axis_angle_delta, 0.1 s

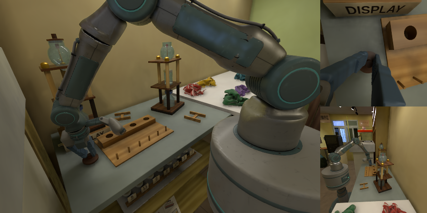R 341 554 34, 31 -6 -95, -3 -100 5, 17. Base. Camera -227 411 453, 87 -27 -41, -32 -95 -6

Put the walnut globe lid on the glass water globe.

position: 0.1 -0.1 1.9; rotation: 0.84 -0.54 0.02 0.1; gripper: 0.8
base: 0.0 0.0 0.0
